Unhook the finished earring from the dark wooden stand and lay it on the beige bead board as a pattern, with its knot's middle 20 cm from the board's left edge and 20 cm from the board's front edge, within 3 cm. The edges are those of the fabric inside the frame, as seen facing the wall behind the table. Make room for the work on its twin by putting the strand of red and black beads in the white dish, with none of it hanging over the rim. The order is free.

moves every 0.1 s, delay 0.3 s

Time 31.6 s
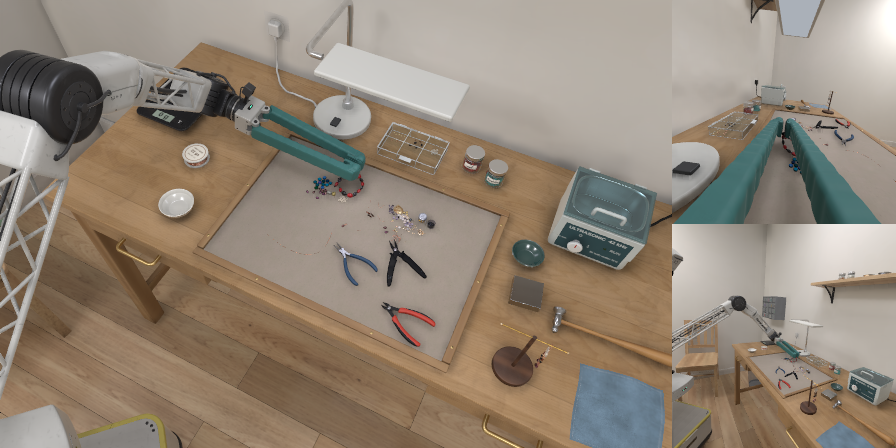C555 R510743459590517459458500409004e382644407

R500469499500500499500
R500469499
R500470500
R500472500
R500476499
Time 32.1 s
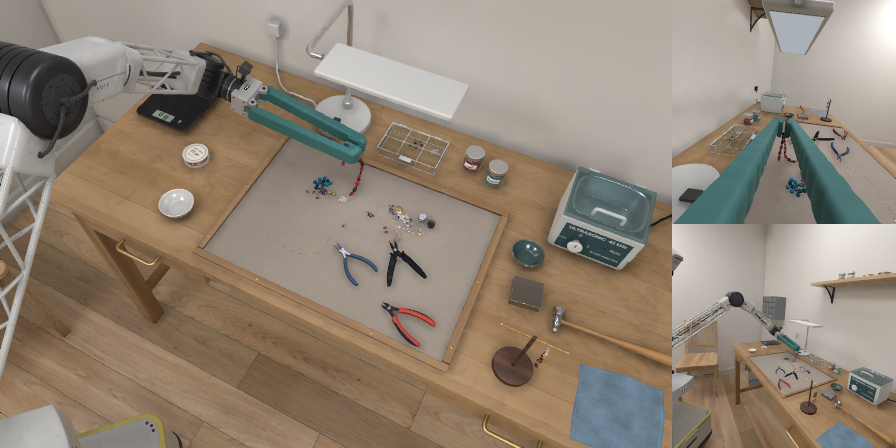C555 R510727459589518459458500409004e380636401

R500481499
R500486500
hold
hold
hold
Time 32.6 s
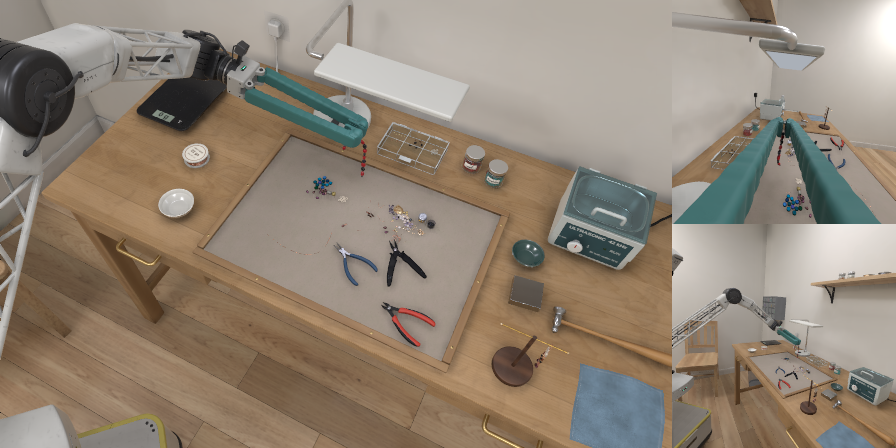C555 R510714458589518459458500409004e378630397

R495500498
R489499497
R481499496
R476499495
R468498493
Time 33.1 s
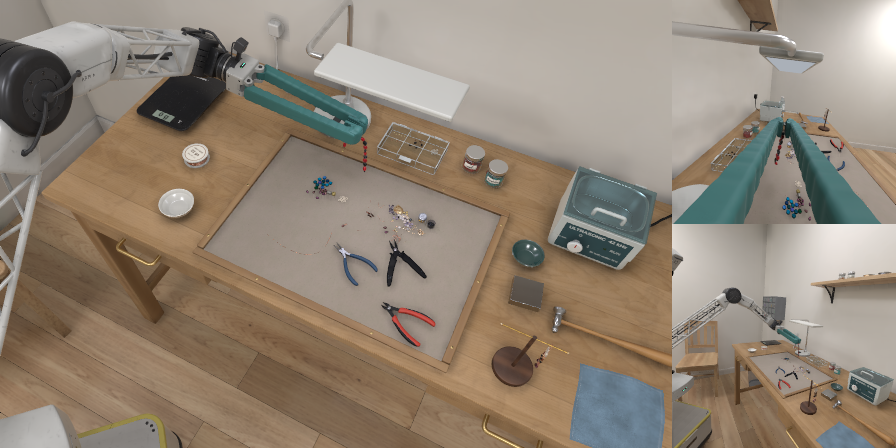C555 R509713458590517459458500409004e378630397

R462498492
R455498491
R452499490
R449498489
R449499489
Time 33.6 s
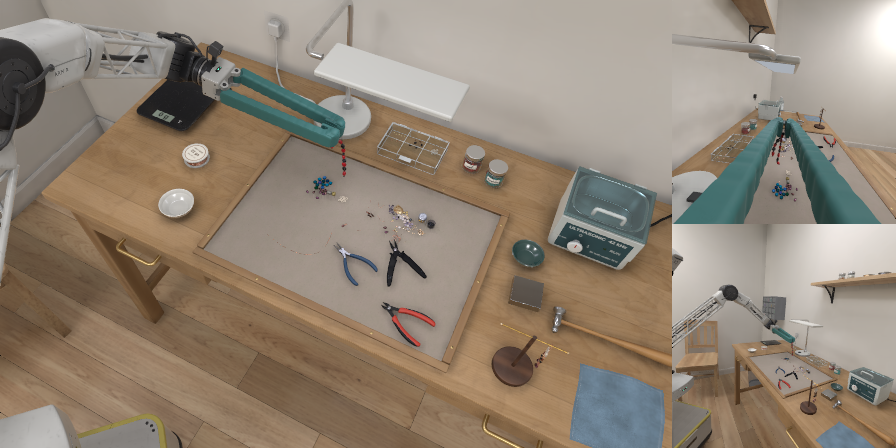C555 R495712456590516460460500408004e370624394

R448498489
R448498489
R449498489
R449498490
R449499490
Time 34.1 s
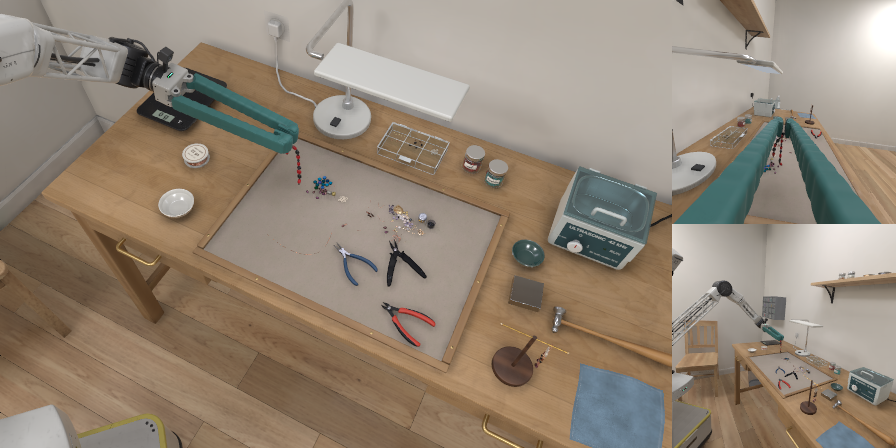C555 R469712450591516461460500408004e355617390

R448499490
R448499489
R448498489
R449498489
R451498490
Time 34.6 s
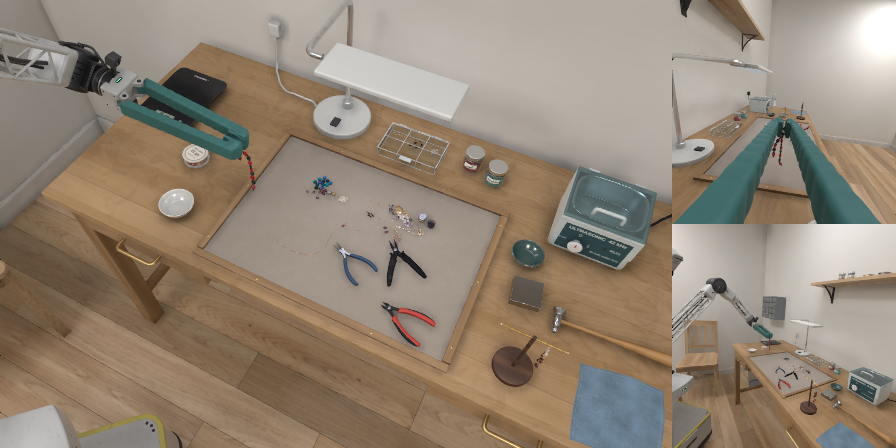C555 R442711445590517461460500408004e341612387

R455499491
R460500492
R467499493500502501500
R473499494
R481499496
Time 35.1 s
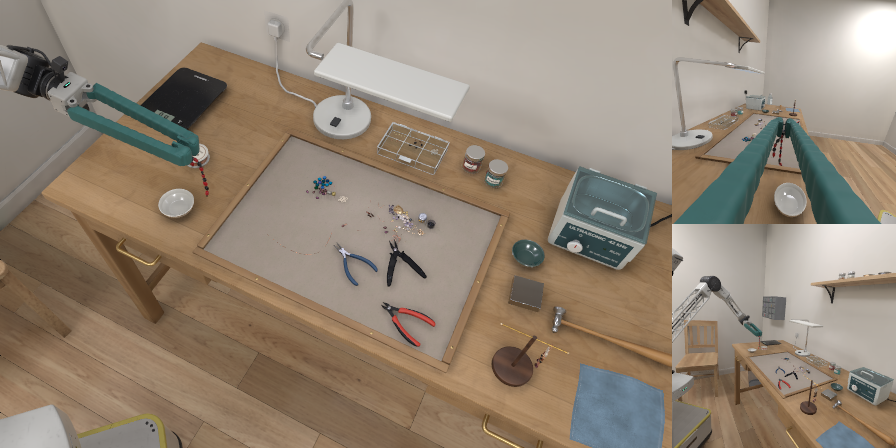C555 R416710439590517461460500408004e327609383

R487499498
R494500499
hold
hold
hold
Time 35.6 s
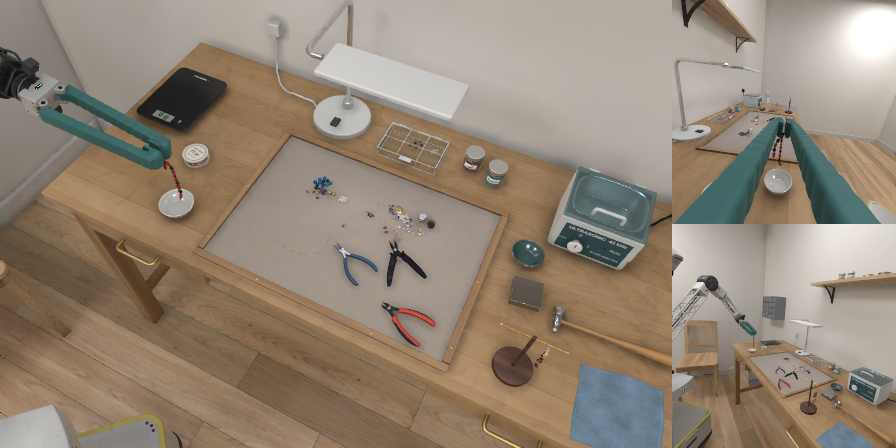C555 R403710437590518459459500409004e320608382

hold
hold
R500505499
R500511499
R500519500
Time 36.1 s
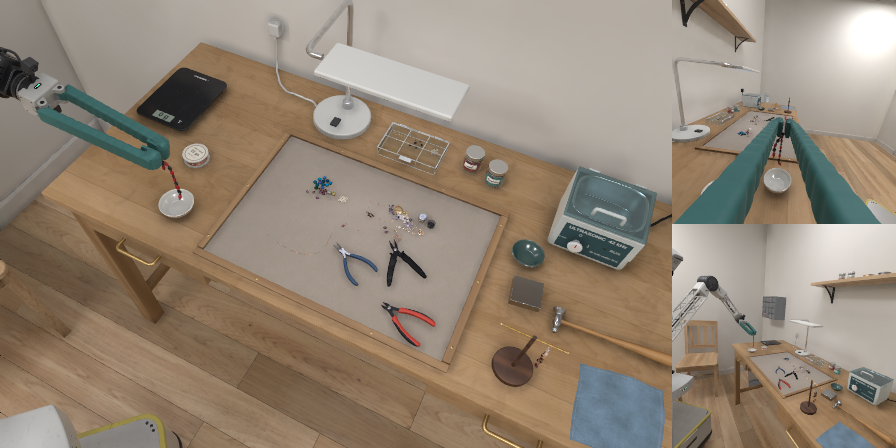C555 R403710437589518459458500409004e320608382

R500524500
R500528500
R500529499
R500530499
R500530500
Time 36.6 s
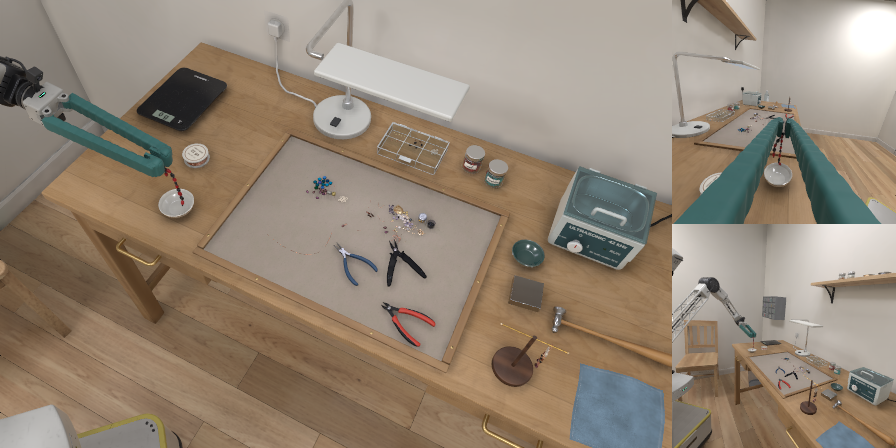C555 R403717436590517459458500409004e320612386

R500527500
R500524500
R501521500
R501519500
R500517499
